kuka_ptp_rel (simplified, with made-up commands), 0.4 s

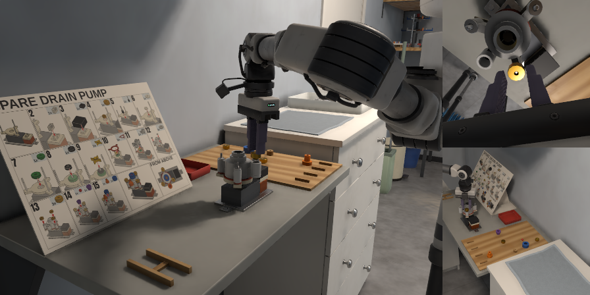R joints -68 109 73 130 65 90 74, 579 -14 131, 1 1 -100, 66 -75 0, 28. Torso joints 613. Base. Camera 419 858 363, 26 -93 -26, -96 -27 1

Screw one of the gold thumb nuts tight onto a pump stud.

PTP_REL {A1 0.16, A2 0.01, A3 0.10, A4 -0.23, A5 -0.22, A6 0.20, A7 -51.33}
